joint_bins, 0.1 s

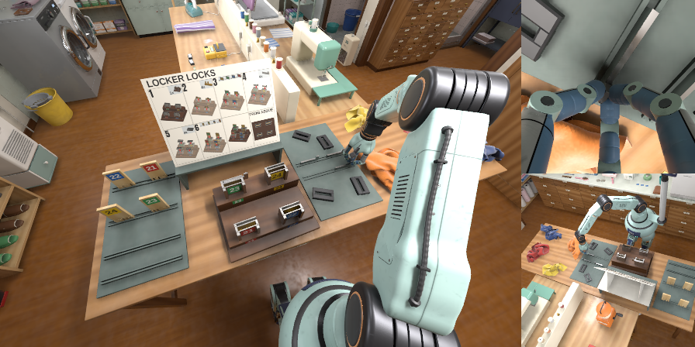R joints 27 46 82 5 45 -40, 503 -264 45, -1 0 -100, 98 18 -1, 3, tips 0 -12 148, 6 5 146, -6 6 146. Torso joints 280. Base. Camera 42 200 715, 55 -8 -83, -14 -99 0

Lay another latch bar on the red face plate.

128 123 131 128 129 129 0 128 128 128 128 128 128 127 128 129 128 128 128 128
